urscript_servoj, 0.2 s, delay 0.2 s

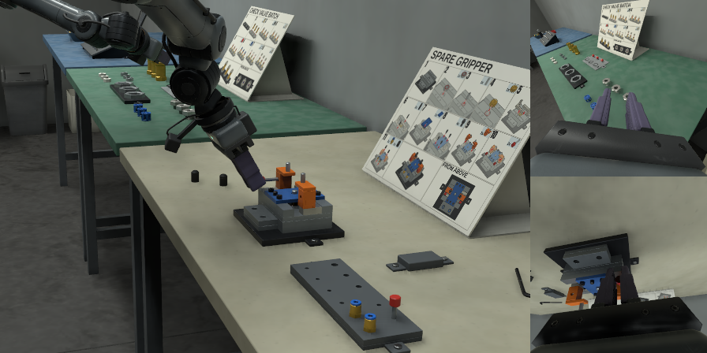R joints 99 56 -122 119 -49 -32 143, 502 -274 71, 49 0 -87, 0 100 -1, 13. L joints 49 76 -76 124 18 -95 -108, 496 477 190, 57 73 -38, 66 -69 -32, 29. Torso joints 437. Base. Camera 91 -1489 455, 32 90 -28, 94 -33 2
servoj([1.7218, 0.9802, -2.1230, 2.0731, -0.8587, -0.5635, 2.5044]) # right
rq_move(221) # right
servoj([0.8491, 1.3310, -1.3347, 2.1719, 0.3057, -1.6535, -1.8827]) # left
rq_move(177) # left
set_torso([0.437])
set_base([0.000, 0.000, 0.0000])

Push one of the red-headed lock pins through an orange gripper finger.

servoj([1.7194, 0.9762, -2.1202, 2.0612, -0.8555, -0.5577, 2.4980]) # right
rq_move(255) # right
